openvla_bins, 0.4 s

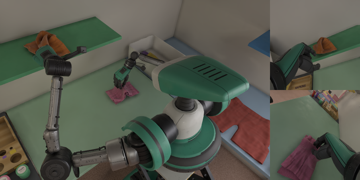R -85 -23 1315, -8 70 71, -74 44 -51, 4, tips 16 41 122, 21 60 125, 4 60 125, -12 55 122, -28 57 110. L -333 -115 821, -21 22 95, 63 78 -4, 20, tips 15 -23 124, 15 -71 126, 6 -44 74, -10 -40 66, -21 -39 60. Base. Camera 1015, 9 -68 -72

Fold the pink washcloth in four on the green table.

129 116 116 128 128 128 0 128 128 128 128 128 128 128 128 128 128 128 128 128 128 128 128 128 128 128 128 128 53 128 128 128 128 128 128 128 128 128 128 128 128 128 128 128 128 128 128
